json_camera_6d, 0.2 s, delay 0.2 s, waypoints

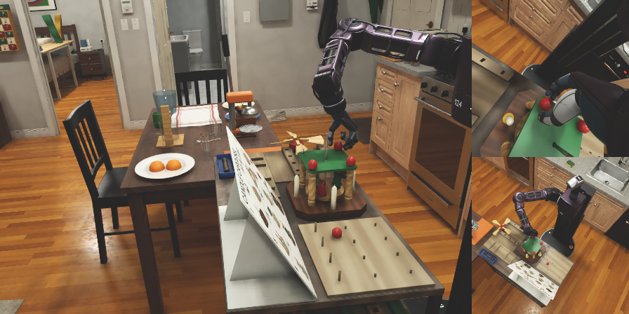R 317 -40 1164, -21 89 41, 98 21 5, 34, tips 12 16 105, 20 62 105, 6 63 105, -8 33 56, -18 33 50. Base. Camera 617, -5 -91 -40
{"arm": {"position": [0.317, -0.040, 1.164], "rotation": [0.041, -0.412, 0.910, 0.976, 0.212, 0.052], "gripper": 0.034, "thumb": [0.012, 0.016, 0.105], "index": [0.020, 0.062, 0.105], "middle": [0.006, 0.063, 0.105], "ring": [-0.008, 0.033, 0.056], "little": [-0.018, 0.033, 0.050]}, "base": [0.000, 0.000, 0.000]}

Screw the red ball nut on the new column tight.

{"arm": {"position": [0.318, -0.040, 1.163], "rotation": [-0.462, -0.344, 0.818, 0.867, 0.018, 0.497], "gripper": 0.034, "thumb": [0.012, 0.015, 0.105], "index": [0.020, 0.063, 0.106], "middle": [0.005, 0.064, 0.106], "ring": [-0.008, 0.034, 0.055], "little": [-0.018, 0.033, 0.050]}, "base": [0.000, 0.000, 0.000]}
